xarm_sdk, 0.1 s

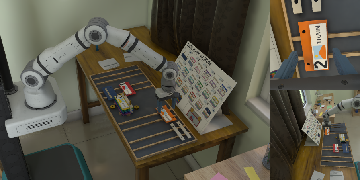R 620 -310 56, -1 0 -100, -100 1 1, 67. Camera -32 -1389 1112, 32 73 -60, 92 -40 1
arm.set_servo_cartesian([620.1, -310.0, 56.2, 179.7, -0.1, -90.4])
arm.set_gripper_position(514)

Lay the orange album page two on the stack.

arm.set_servo_cartesian([619.3, -309.6, 41.5, 179.7, -0.1, -90.4])
